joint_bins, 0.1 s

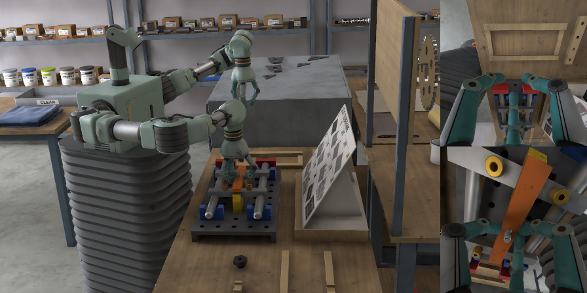R joints 94 13 -93 99 -117 101 43, 452 21 110, -1 5 -100, -98 -20 0, 23, tips 0 -30 132, 18 8 132, 3 9 131. L joints 117 73 -86 125 -120 141 52, 329 358 269, 0 0 -100, 64 76 0, 35, tips 0 26 147, 22 -13 147, -23 -13 147. Torso joints 274. Base. Camera 1242 -1465 867, -46 81 -35, 88 47 -7

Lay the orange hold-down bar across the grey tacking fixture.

128 128 128 128 128 128 128 45 128 127 130 129 129 128 127 129 128 128 128 128 128 128 128 128 64 128 128 128 128 128 128 128 128 128 128 128 128 128
